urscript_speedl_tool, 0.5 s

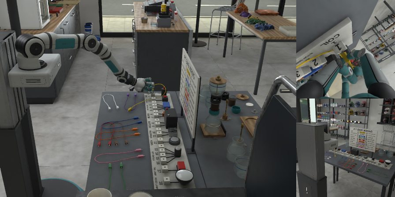R 47 963 2113, 82 52 23, 51 -86 10, 38, tips 0 28 99, 13 1 141, 16 21 108, -16 21 108, -11 2 141. Base. Camera 1022, 1 44 90, 100 -2 0

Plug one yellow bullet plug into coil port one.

speedl(in_tool([-0.005, -0.005, 0.002, 0.03, 0.53, -0.33]), a=5)
rq_move(193)
set_thumb([0.000, 0.000, 0.000])
set_index([0.000, 0.000, 0.000])
set_middle([0.000, 0.000, 0.000])
set_ring([0.000, 0.000, 0.000])
set_little([0.000, 0.000, 0.000])
set_base([0.000, 0.000, 0.000])
